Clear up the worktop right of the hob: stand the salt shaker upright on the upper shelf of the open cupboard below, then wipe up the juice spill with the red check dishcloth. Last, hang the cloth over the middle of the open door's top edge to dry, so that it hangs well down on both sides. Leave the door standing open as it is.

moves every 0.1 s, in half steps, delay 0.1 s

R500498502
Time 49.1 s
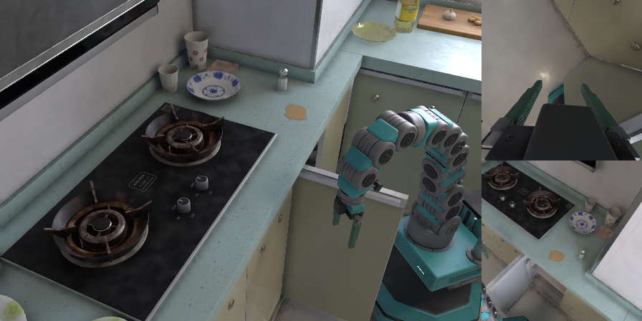C540 R576770489500600500465500594080e626697523

R498486508498502504500
R495466518495504510500
R492440530495504516500
R488422539493506522500
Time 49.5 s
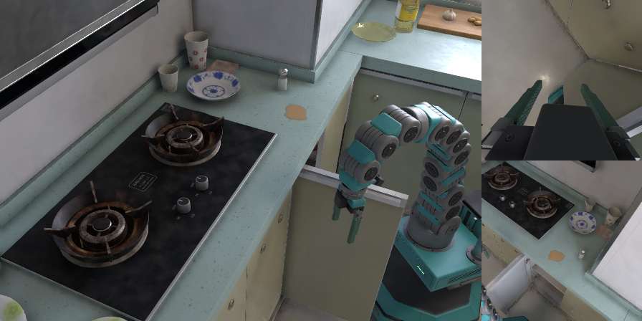C540 R575765492495600498467500594080e628695525

R485414549493510526500
R485416557493512526500
R482428571495514524500
R481442585497514520500
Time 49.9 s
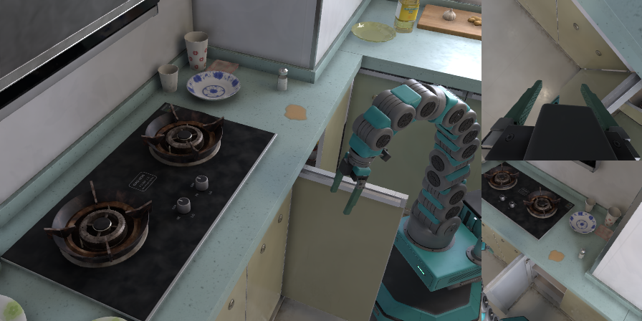C540 R571747503476597494474500597080e639689534

R481460595499516516500
R480470601499518514500
R480476603501518512500
R480478603501518512500
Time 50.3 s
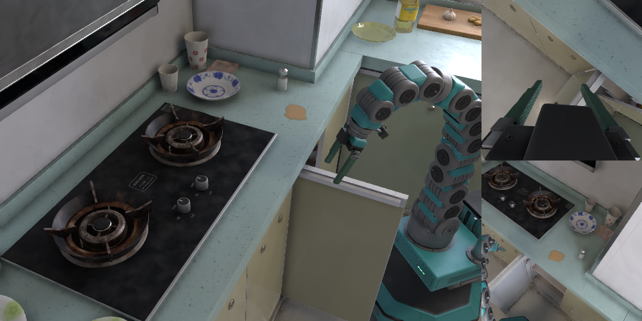C540 R567738524464593496487499599080e647685546

R480478603501518512500
R480478603501518512500
R480476603501518512500
R480476603501518512500
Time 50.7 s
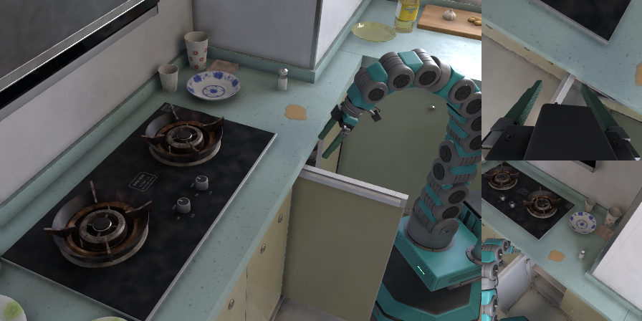C540 R562733547456590501500499600080e651685556

R478476603501520512500
R478478605501520512500
R480480605501518512500
R480480603501518510500
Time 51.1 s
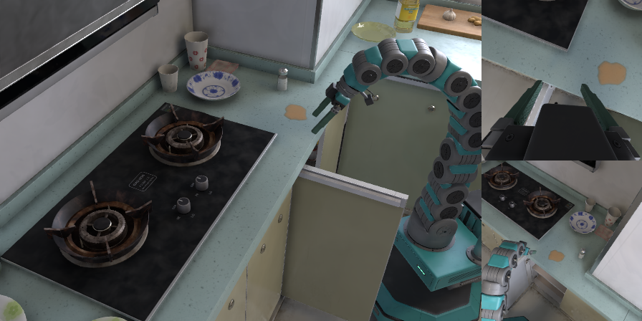C540 R558728570448585508514499599080e652684565

R478482603501518510500
R478488605501518510496
R480492605502518508500
R480496605504518506493
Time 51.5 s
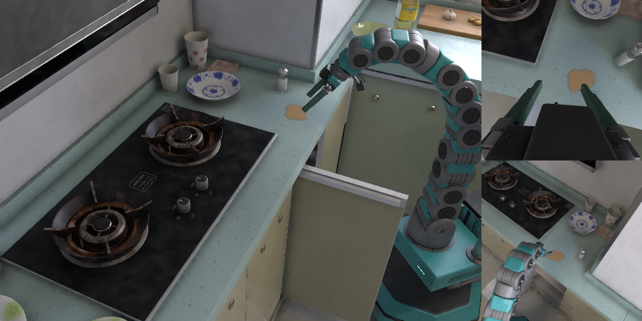C540 R554725593444582515527501596080e651685573

R480498605504518504500
R482498607504520504492
R482500605504520504500
R482500603504518506500
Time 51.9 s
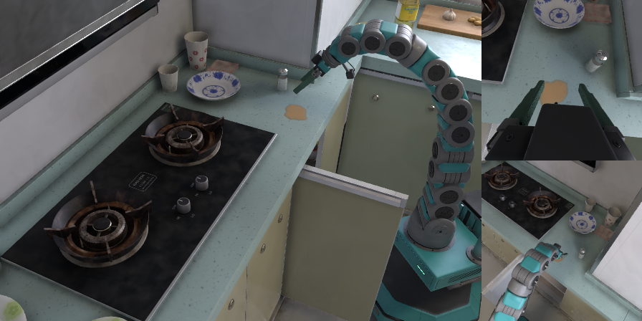C540 R550724617445579524541500591071e644687581

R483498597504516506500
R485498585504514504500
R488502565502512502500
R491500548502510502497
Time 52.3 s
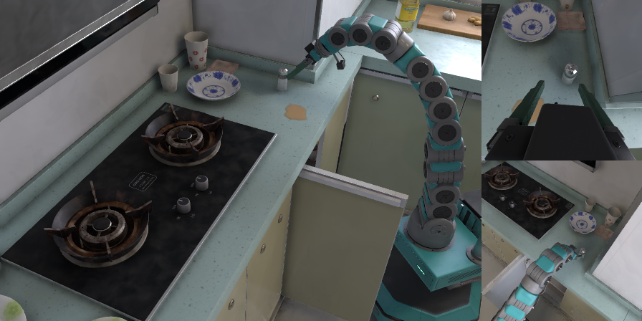C540 R546723637445577532550500586071e636690589

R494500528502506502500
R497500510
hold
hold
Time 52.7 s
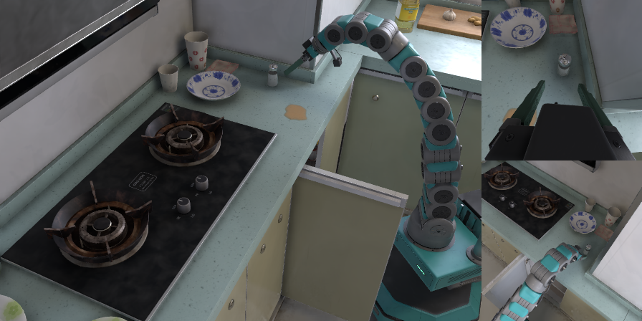C540 R545723643446577534553501585068e633691592

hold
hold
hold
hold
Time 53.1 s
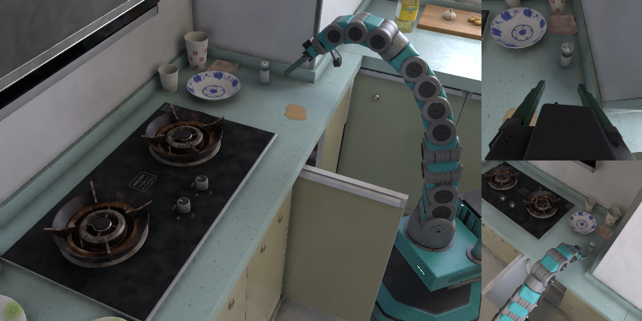C540 R545723642446577534553500584068e633691592

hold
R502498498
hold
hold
